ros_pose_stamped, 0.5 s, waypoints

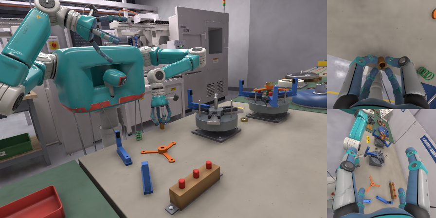R 368 -79 399, 40 79 -46, 85 -51 -15, 126, tips 0 -73 123, 72 0 123, 0 72 123, -72 0 123. L 341 112 35, 15 -8 -98, 91 -37 17, 26, tips 0 19 123, 20 0 123, 0 -20 123, -20 0 123. Base. Camera 979 -412 330, -73 62 -27, 66 74 -9
right_pose: {position: {x: 0.3684, y: -0.0788, z: 0.3985}, orientation: {x: -0.763, y: -0.386, z: -0.416, w: 0.308}}
right_gripper: {position: 0.1261}
right_thumb: {thumb_x: 0.0000, thumb_y: -0.0725, thumb_z: 0.1232}
right_index: {index_x: 0.0724, index_y: 0.0000, index_z: 0.1233}
right_middle: {middle_x: 0.0000, middle_y: 0.0724, middle_z: 0.1233}
right_ring: {ring_x: -0.0724, ring_y: 0.0000, ring_z: 0.1233}
left_pose: {position: {x: 0.3410, y: 0.1119, z: 0.0349}, orientation: {x: 0.826, y: 0.557, z: 0.041, w: 0.078}}
left_gripper: {position: 0.0261}
left_thumb: {thumb_x: 0.0000, thumb_y: 0.0192, thumb_z: 0.1231}
left_index: {index_x: 0.0201, index_y: 0.0000, index_z: 0.1230}
left_middle: {middle_x: 0.0000, middle_y: -0.0203, middle_z: 0.1232}
left_ring: {ring_x: -0.0200, ring_y: 0.0000, ring_z: 0.1234}
base: {forward: 0.0000, left: 0.0000, turn_left: 0.000}

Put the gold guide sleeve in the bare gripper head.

right_pose: {position: {x: 0.3681, y: -0.0789, z: 0.3986}, orientation: {x: -0.763, y: -0.387, z: -0.416, w: 0.308}}
left_pose: {position: {x: 0.3427, y: 0.1116, z: 0.0266}, orientation: {x: 0.826, y: 0.556, z: 0.042, w: 0.078}}
left_gripper: {position: 0.0019}
left_thumb: {thumb_x: 0.0000, thumb_y: 0.0149, thumb_z: 0.1223}
left_index: {index_x: 0.0109, index_y: 0.0000, index_z: 0.1232}
left_middle: {middle_x: 0.0000, middle_y: -0.0154, middle_z: 0.1234}
left_ring: {ring_x: -0.0147, ring_y: 0.0000, ring_z: 0.1228}
